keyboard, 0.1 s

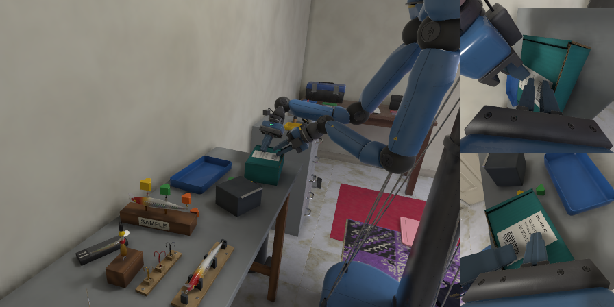R 163 464 1206, -38 76 -53, -83 -3 56, 0. L 222 463 1186, -76 61 21, 59 79 -17, 16. Base. Camera 1402, 1 38 93, 100 -4 0

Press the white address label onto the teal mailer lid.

-
